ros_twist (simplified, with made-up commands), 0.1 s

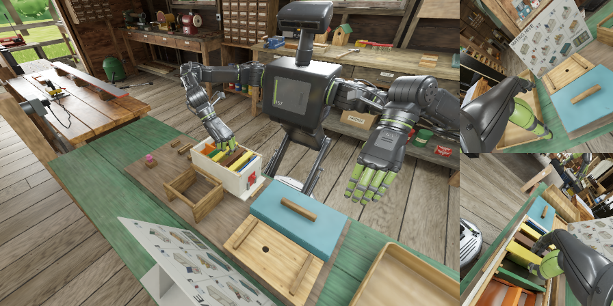R 455 -73 143, -1 0 -100, 4 100 0, 19, tips 15 28 124, 24 62 125, 6 63 125, -9 41 61, -21 40 55. L 451 365 252, 0 0 -100, -100 1 0, 96, tips 15 12 123, 21 -106 124, 4 -106 125, -13 -107 122, -28 -104 102. Base. Camera 917 359 646, -58 -51 -63, -64 77 -4

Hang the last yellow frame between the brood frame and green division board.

right_twist: {linear: {x: 0.006, y: -0.002, z: -0.007}, angular: {x: 0.00, y: 0.00, z: 0.00}}
right_gripper: {position: 0.004}
right_thumb: {thumb_x: 0.000, thumb_y: 0.000, thumb_z: 0.000}
right_index: {index_x: 0.000, index_y: 0.000, index_z: 0.000}
right_middle: {middle_x: 0.000, middle_y: 0.000, middle_z: 0.000}
right_ring: {ring_x: 0.000, ring_y: 0.000, ring_z: 0.000}
right_little: {little_x: 0.000, little_y: 0.000, little_z: 0.000}
left_twist: {linear: {x: 0.000, y: 0.000, z: 0.000}, angular: {x: 0.00, y: 0.00, z: 0.00}}
left_gripper: {position: 0.096}
left_thumb: {thumb_x: 0.000, thumb_y: 0.000, thumb_z: 0.000}
left_index: {index_x: 0.000, index_y: 0.000, index_z: 0.000}
left_middle: {middle_x: 0.000, middle_y: 0.000, middle_z: 0.000}
left_ring: {ring_x: 0.000, ring_y: 0.000, ring_z: 0.000}
left_little: {little_x: 0.000, little_y: 0.000, little_z: 0.000}
cmd_vel: {linear: {x: 0.000, y: 0.000}, angular: {z: 0.00}}
